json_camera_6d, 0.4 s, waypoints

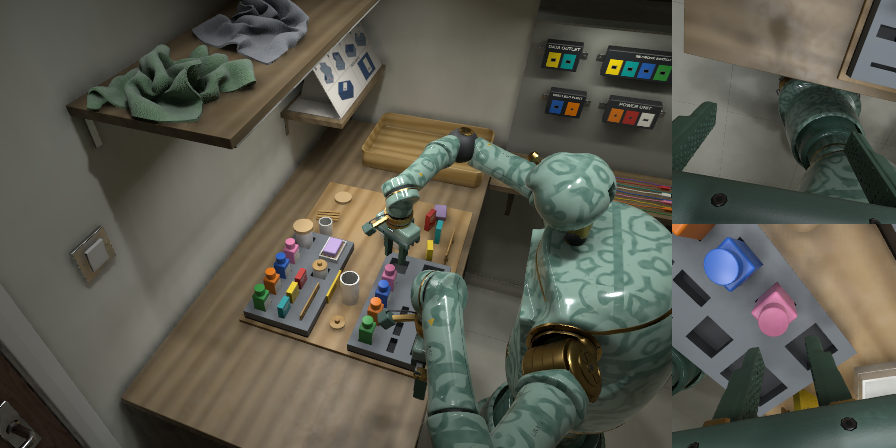R 154 82 1277, 2 74 67, -66 -49 57, 36. L 174 270 931, 3 74 67, 37 -63 68, 110. Base. Camera 1058, -3 -74 -67
{"right": {"position": [0.154, 0.082, 1.277], "rotation": [-0.751, 0.457, -0.477, -0.660, -0.495, 0.566], "gripper": 0.036}, "left": {"position": [0.174, 0.270, 0.931], "rotation": [-0.929, -0.224, 0.295, 0.368, -0.630, 0.683], "gripper": 0.110}, "base": [0.000, 0.000, 0.000]}

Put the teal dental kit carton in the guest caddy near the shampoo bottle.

{"right": {"position": [0.221, 0.017, 1.332], "rotation": [-0.580, 0.562, -0.590, -0.814, -0.374, 0.445], "gripper": 0.036}, "left": {"position": [0.174, 0.269, 0.931], "rotation": [-0.929, -0.224, 0.294, 0.368, -0.629, 0.684], "gripper": 0.110}, "base": [0.000, 0.000, 0.000]}
